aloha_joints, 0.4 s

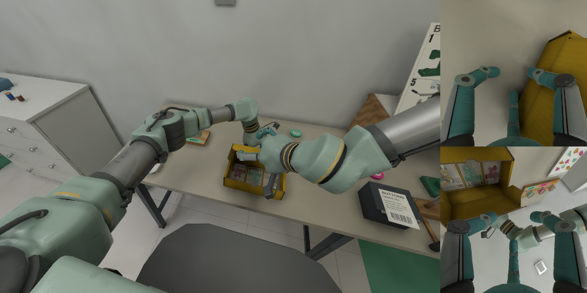R joints 125 17 -130 138 41 -58 108, 462 21 232, 60 49 -63, 18 69 70, 66, tips 0 -41 146, 35 20 147, -36 21 147. L joints 77 10 -86 55 113 -78 118, 635 -3 41, 8 -35 -93, -59 -77 24, 54, tips 0 35 146, 30 -18 146, -30 -17 146. Torso joints 307. Base. Head 16 45. Camera 105 22 594, 68 20 -71, 28 -96 0
[1.343, 0.183, -1.507, 0.963, 1.966, -1.362, 2.068, 0.38, 0.000, 0.035, 0.146, 0.030, -0.018, 0.146, -0.030, -0.017, 0.146, 2.180, 0.293, -2.277, 2.400, 0.713, -1.019, 1.882, 0.46, 0.000, -0.041, 0.146, 0.035, 0.020, 0.147, -0.036, 0.021, 0.147, 0.307, 0.000, 0.000, 0.000, 0.280, 0.785]

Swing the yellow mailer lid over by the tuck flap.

[1.342, 0.182, -1.507, 0.961, 1.966, -1.361, 2.066, 0.38, 0.000, 0.035, 0.146, 0.031, -0.018, 0.146, -0.031, -0.017, 0.146, 2.296, 0.118, -2.291, 2.197, 1.289, -0.872, 1.504, 0.46, 0.000, -0.041, 0.146, 0.036, 0.020, 0.147, -0.036, 0.021, 0.147, 0.308, 0.000, 0.000, 0.000, 0.282, 0.786]
